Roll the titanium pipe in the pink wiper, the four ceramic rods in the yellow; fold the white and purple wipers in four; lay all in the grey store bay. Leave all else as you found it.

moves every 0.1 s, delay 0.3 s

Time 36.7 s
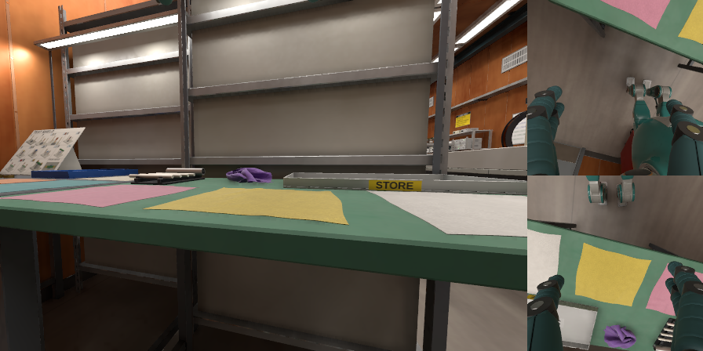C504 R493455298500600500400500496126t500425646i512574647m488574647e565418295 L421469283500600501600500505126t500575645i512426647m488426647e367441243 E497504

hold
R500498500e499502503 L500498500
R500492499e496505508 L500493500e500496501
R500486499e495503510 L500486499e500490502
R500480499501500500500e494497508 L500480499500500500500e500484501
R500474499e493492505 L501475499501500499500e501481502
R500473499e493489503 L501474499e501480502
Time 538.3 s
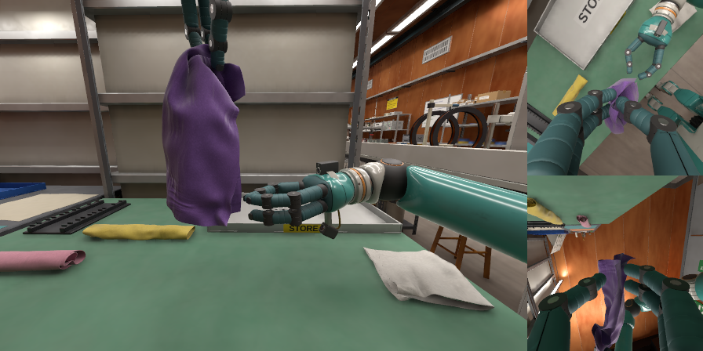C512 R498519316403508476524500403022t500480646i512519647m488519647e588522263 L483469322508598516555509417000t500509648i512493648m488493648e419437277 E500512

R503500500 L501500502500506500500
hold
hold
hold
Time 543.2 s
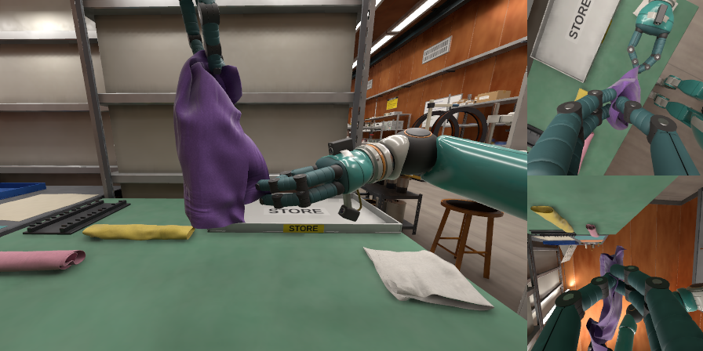C512 R504513315404524485516502401000t500494646i512502647m488503648e598517261 L482470323517597515537508408000t500509648i512494648m488493648e414440277 E500512

R516477501503505492500 L496502499500502496500
R514476502503505491500 L496502499500502496500
R513475502502505491500 L496502499501502497500
R511474501502505492500 L496503499501502497500
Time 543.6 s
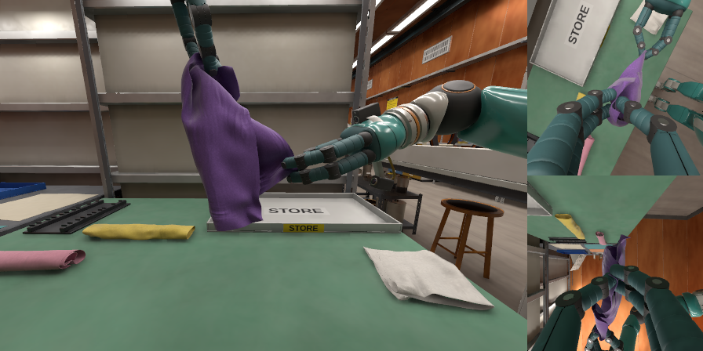C512 R513505316407537493509504400000t500494646i512502647m488503648e608506261 L480471322523596516535507407000t500509648i512494648m488493648e409443276 E500512

R509474501503505492500 L496502499501502496500
R507474501503504491500 L496502499501502496500
R506473502503505491500 L496502499501502496500
R505473502502505492500e502469504 L496502499501502496500
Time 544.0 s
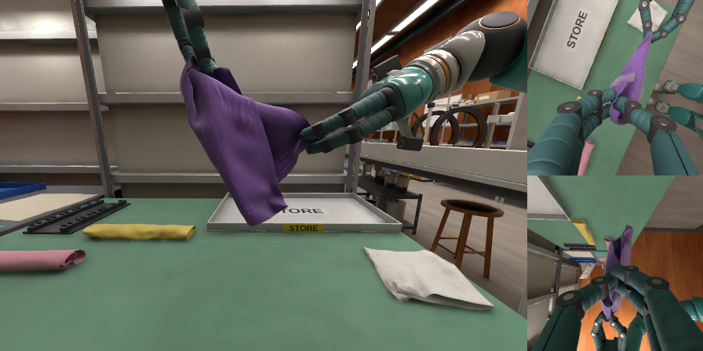C512 R519494316413548502502507400000t500494646i512502647m488503648e613495261 L479472322528594516532507406000t500509648i512494648m488493648e405445275 E500512

R503472502502505492500e500469505 L496502499501502496500
R501472501503505491500 L497502499501502496500
R498473501503505491500 L496504499501502497500
R496471502503505492500 L496502499501502496500
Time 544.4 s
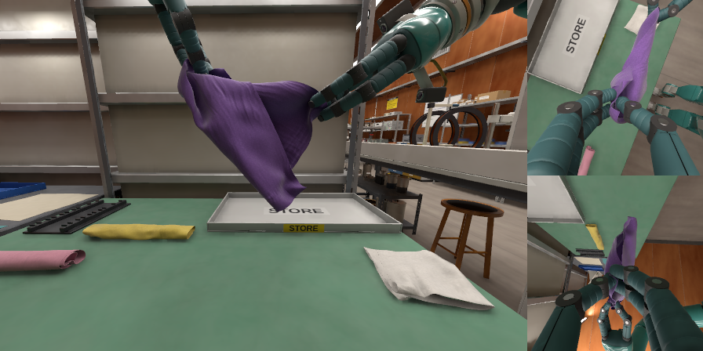C512 R522483317420559510496511401000t500494646i512501647m488503648e615483263 L477473321534592517530506405000t500509648i512494648m488493648e401447273 E500512

R493471502502505492500 L496502498501502496500
R491472502502505491500 L496502499501502496500
R489472502503505491500 L496501499501502496500e492502495
R488473501503505492500 L496503499501502497500e492502494
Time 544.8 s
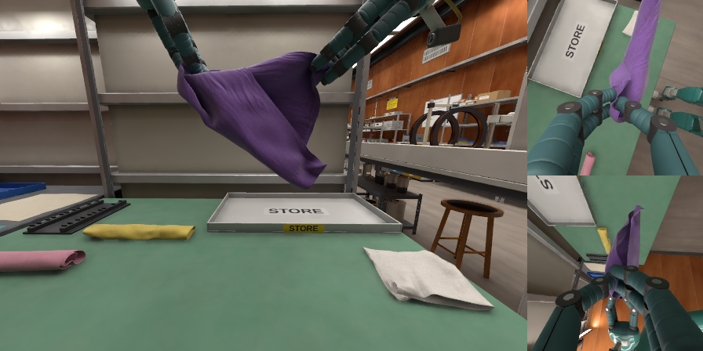C512 R522471318430568519490516402000t500494646i512501647m488503648e612471267 L476474321540590517527506404000t500509648i512494648m488493648e397450272 E500512

R487476501503504492500 L496502499501502497500
R487479501503504493500 L497501499501502497500
R488484501502503495500 L497503500500501497500
R491488501501503496500 L498501500500501498500
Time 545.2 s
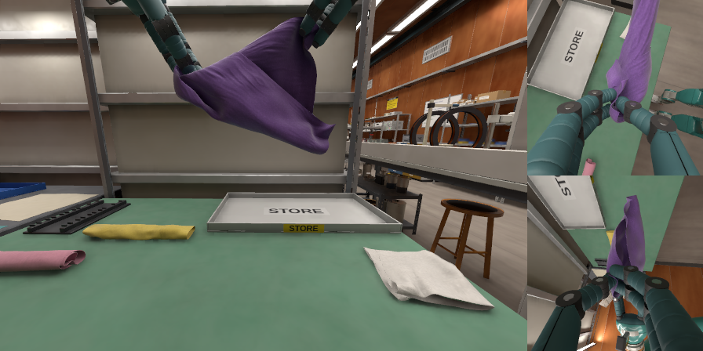C512 R517459319441576526485521403000t500495646i512501647m488503648e605458272 L474475320545587517525506403000t500509648i512494648m488493648e393452269 E500512

R496493501
hold
hold
L500501500
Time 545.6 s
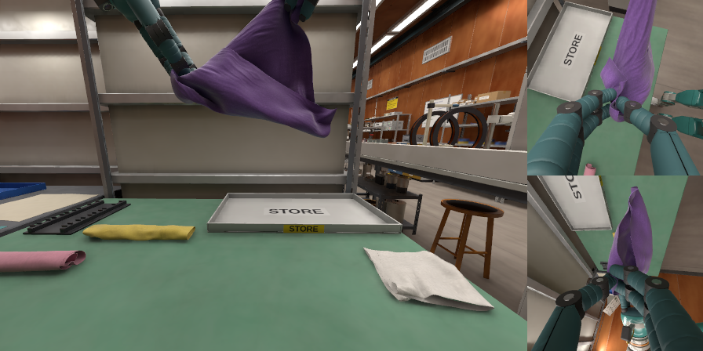C511 R509457321449580531483526405000t500495646i512501647m488503648e594455277 L469480321549585517524506403000t500509648i512494648m488493648e388458268 E500512

hold
hold
hold
hold
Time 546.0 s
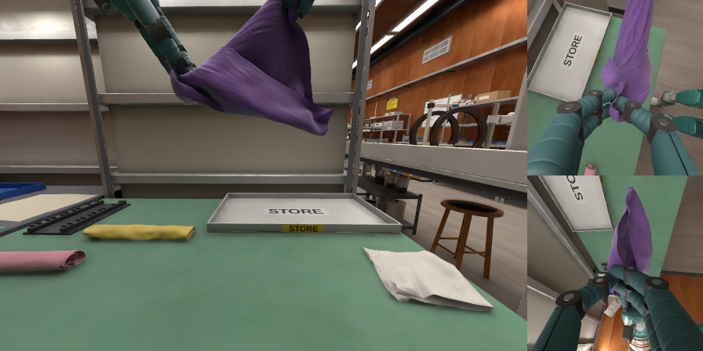C511 R509457321449580531483526405000t500495646i512501647m488504648e593454277 L469480321549585517524506403000t500509648i512494648m488493648e388459268 E500512

hold
hold
Lm500510495
Lt500492496i500504497m500504497
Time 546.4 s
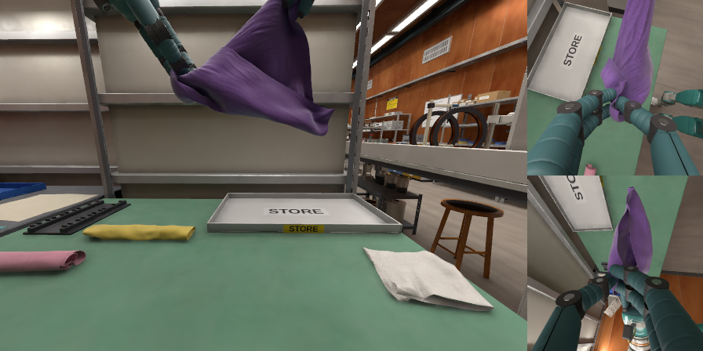C511 R509457321449580531483526405000t500495646i512501647m488504648e593454277 L469480321549585517524506403000t500509648i512494648m488493648e388459268 E500512

Lt500504497i500494498m500494498
Lt500512498i500486499m500487499
Lt500514499i500485499m500486499
Li500489500m500490500
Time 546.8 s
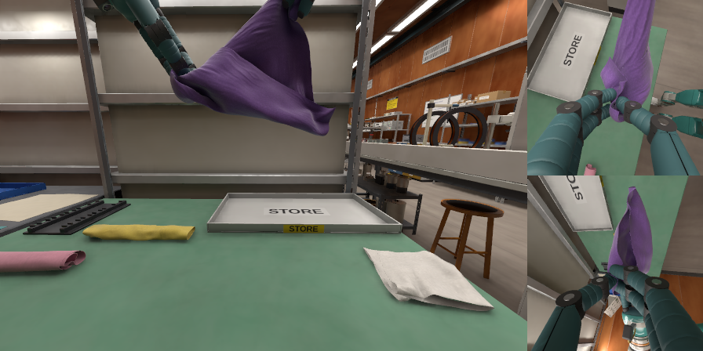C511 R509457321449580531483526405000t500495646i512501647m488504648e593454277 L469480321549585517524506403000t500509647i512493648m488492648e388459268 E500512

Lt500504500i500495500
hold
hold
hold
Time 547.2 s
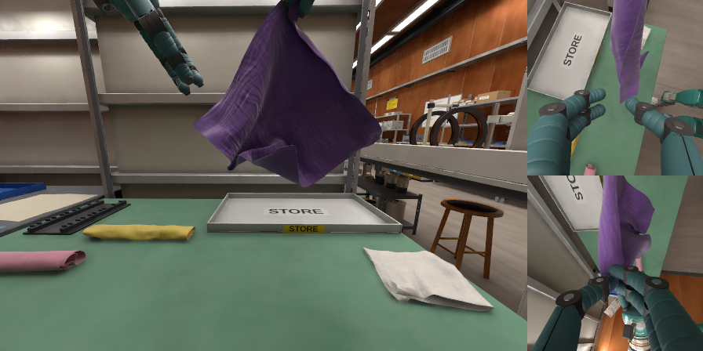C511 R509456321449580531483526405000t500495646i512501647m488503648e593454277 L469480321549585517524506403026t500523646i512479646m488479647e388459268 E500512

hold
hold
L499500500
L494498500500500499500
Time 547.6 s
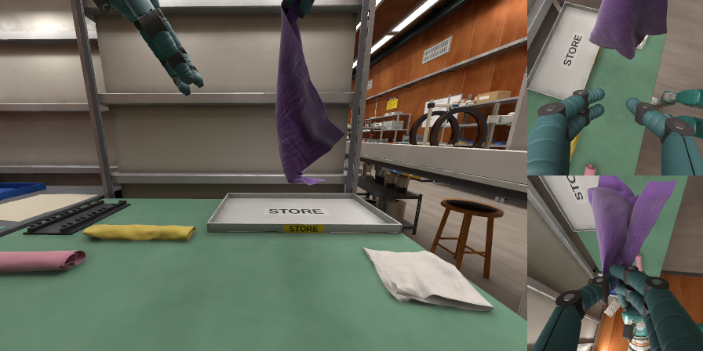C511 R509456321449580531483526405000t500495646i512501647m488503648e593454277 L469480321549585517524506403027t500523646i512479646m488479647e388459268 E500512

L488497500500501497500
L485501500500502492500
L486506501500504486500
L488511501500505484500
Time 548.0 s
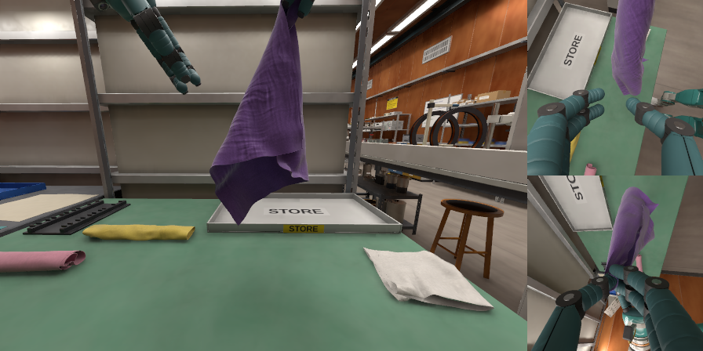C511 R509456321449580531483526405000t500495646i512501647m488503648e593454277 L468480321550585517523506403027t500522646i512479646m488479647e387459267 E500512

L490514501500504483500
L493517501499504483500
L495518501500505483500e488525489
L497518501501504483500
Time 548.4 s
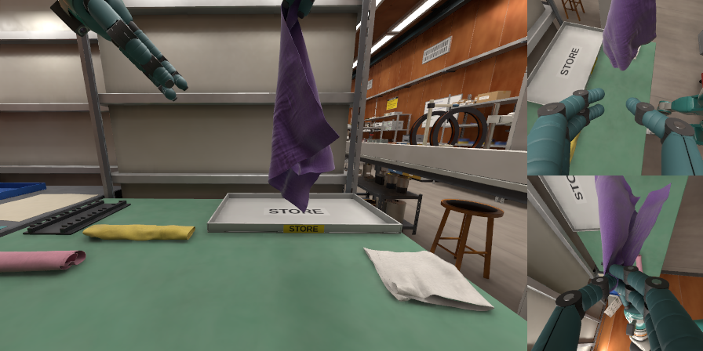C511 R509457321449580531483526405000t500495646i512501647m488503648e593454277 L463483321567573514518502402027t500522646i512479646m488479647e380466262 E500512

L498519501501503484500
L501519500501504484500
L502521500501504483500
R500501500 L504523500501503483500
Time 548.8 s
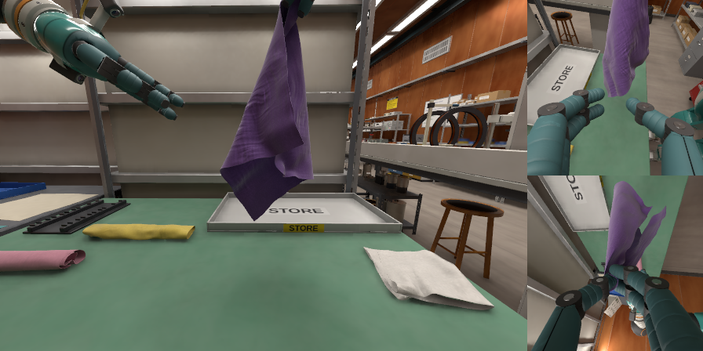C512 R512451320450580532482526405000t500495646i512501647m488503648e596449275 L465485320584554508511498401027t500522646i512479646m488479647e377472257 E500512

L506524500502503483500
L508526500502503483500
L509526500502503484500
L508521499501502487500e515538497
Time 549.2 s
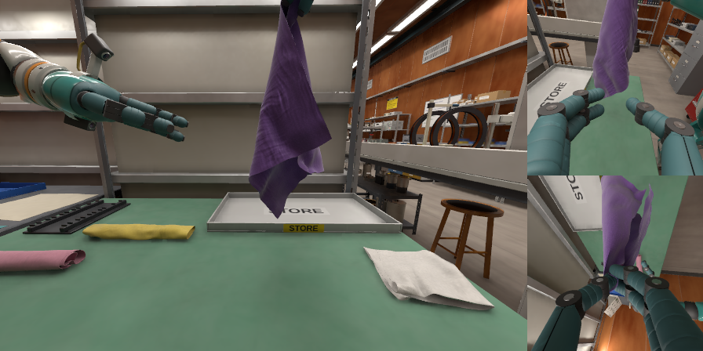C512 R512451320450580532482526405000t500495646i512501647m488503648e596449275 L467494320595532503504498400027t500522646i512479646m488479647e377487254 E500512

L507515499501501491500e514529497
L504508500e508515499
L501502500
L500501500499500500500
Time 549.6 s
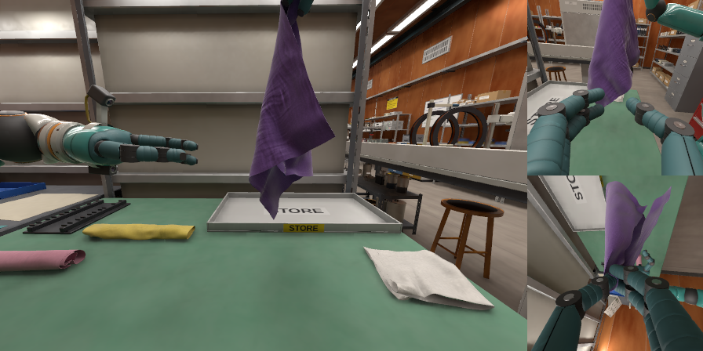C512 R512451320450580532482526405000t500495646i512501647m488503648e596449275 L471504320600510500500500400027t500522646i512479646m488479647e384508252 E500512

hold
L500500500
hold
hold
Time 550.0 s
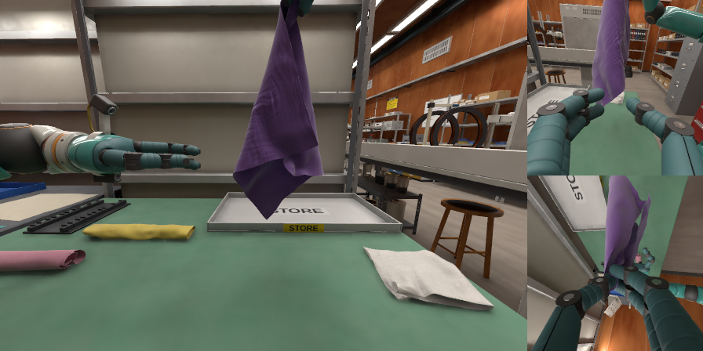C512 R512451320450580532482526405000t500495646i512501647m488503648e596449275 L471504320600509500500500400027t500522646i512479646m488479647e384509252 E500512

hold
hold
hold
hold
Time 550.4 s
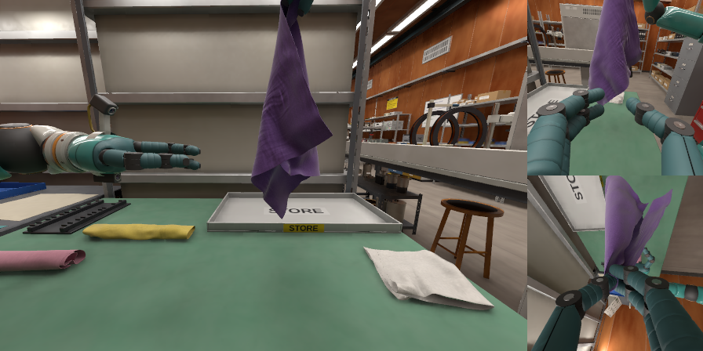C512 R512451320450580532482526405000t500495646i512501647m488503648e596449275 L471504320600509500500500400027t500522646i512479646m488479647e384509252 E500512

hold
hold
hold
hold
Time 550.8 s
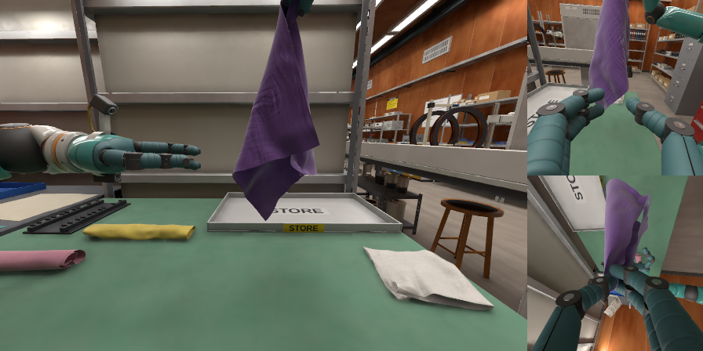C512 R512451320450580532482526405000t500495646i512501647m488503648e596449275 L471504320600509500500500400027t500522646i512479646m488479647e384509252 E500512

hold
hold
hold
hold
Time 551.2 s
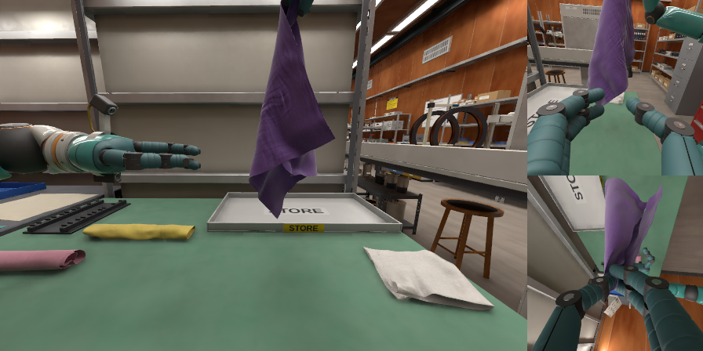C512 R512451320450580532482526405000t500495646i512501647m488503648e596449275 L471504320600509500500500400027t500522646i512479646m488479647e384509252 E500512

hold
hold
hold
hold
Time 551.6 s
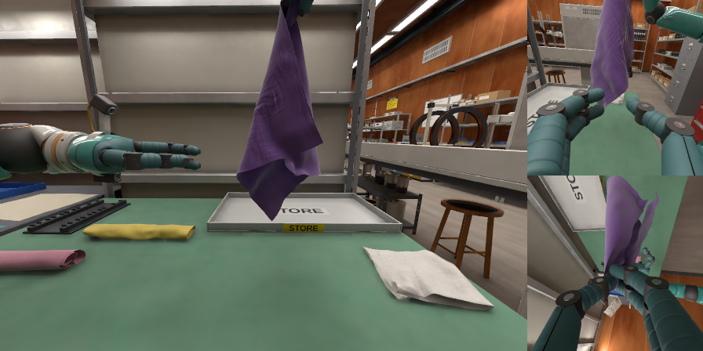C512 R512451320450580532482526405000t500495646i512501647m488503648e596449275 L471504320600509500500500400027t500522646i512479646m488479647e384509252 E500512

hold
hold
hold
hold
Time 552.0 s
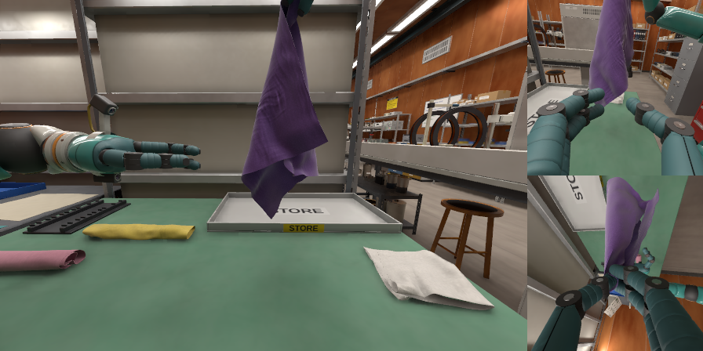C512 R512451320450580532482526405000t500495646i512501647m488503648e596449275 L471504320600509500500500400027t500522646i512479646m488479647e384509252 E500512

hold
hold
hold
hold
